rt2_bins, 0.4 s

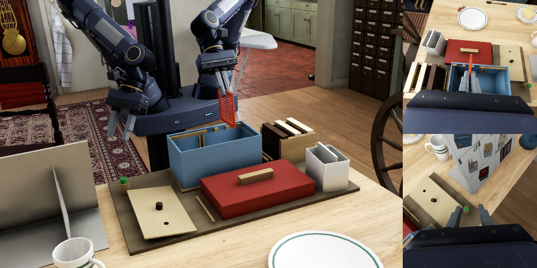R 493 -391 949, 26 -50 -83, -80 -59 10, 40. L 548 -76 1019, 60 -9 -79, -14 -99 0, 4. Camera 1518 -647 1364, -83 41 -39, 47 88 -7

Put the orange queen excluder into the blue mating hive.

0 128 128 128 128 128 128 162 119 85 116 127 124 128 255
